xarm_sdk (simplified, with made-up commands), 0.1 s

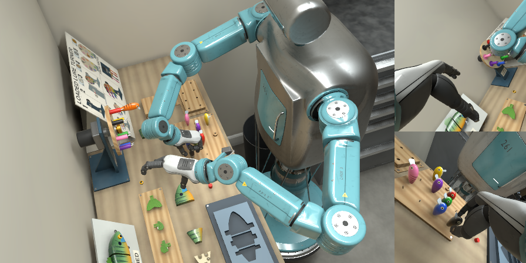R 416 -18 62, 0 0 -100, -100 -1 0, 17, tips 15 25 124, 15 69 126, 6 43 74. L 535 186 264, 45 -25 -86, -74 43 -51, 96, tips 15 12 123, 21 -106 124, 4 -106 125. Base. Camera 550 783 1182, -13 -61 -78, -95 29 -8
right.set_servo_cartesian([415.9, -17.8, 61.8, -179.9, 0.1, -89.5])
right.set_gripper_position(147)
right.move_thumb(14.9, 24.7, 124.0)
right.move_index(15.3, 69.2, 125.7)
right.move_middle(6.2, 43.2, 74.1)
left.set_servo_cartesian([535.3, 186.0, 264.1, -149.0, 0.8, -120.0])
left.set_gripper_position(850)
left.move_thumb(15.2, 12.0, 123.1)
left.move_index(21.2, -105.7, 124.2)
left.move_middle(4.1, -106.2, 125.3)
base.move(0.0, 0.0, 0.0)

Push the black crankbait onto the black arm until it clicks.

right.set_servo_cartesian([415.9, -17.7, 61.8, -179.8, 0.1, -89.5])
right.set_gripper_position(107)
right.move_thumb(14.9, 28.7, 125.0)
right.move_index(15.3, 63.2, 125.7)
right.move_middle(6.1, 43.3, 74.3)
base.move(0.1, 0.0, 0.0)
